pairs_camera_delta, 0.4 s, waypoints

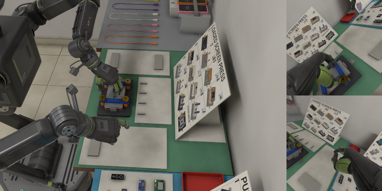R -114 123 957, -5 41 91, 99 -10 10, 0, tips 32 78 94, 29 110 121, 5 40 64, -10 37 59, -22 37 54. L -137 -10 1184, -1 69 72, -97 -19 17, 37, tips 15 -21 124, 24 -72 125, 7 -72 125, -10 -40 66, -22 -39 59. Base. Camera 934, 1 -69 -73

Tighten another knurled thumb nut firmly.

R: position x=+0 y=+0 z=+0 thumb thumb_x=+1 thumb_y=+0 thumb_z=+0 index index_x=+0 index_y=-1 index_z=+0 middle middle_x=+0 middle_y=+0 middle_z=+0 ring ring_x=+0 ring_y=+0 ring_z=+0 little little_x=+0 little_y=+0 little_z=+0 | L: position x=-20 y=+0 z=+0 rotation rx=+0.5 ry=-19.0 rz=-19.6 thumb thumb_x=+0 thumb_y=+0 thumb_z=+0 index index_x=+0 index_y=+0 index_z=+0 middle middle_x=+0 middle_y=+0 middle_z=+0 ring ring_x=+0 ring_y=+0 ring_z=+0 little little_x=+0 little_y=+0 little_z=+0 | base forward=+0 left=+0 turn_left=+0.0
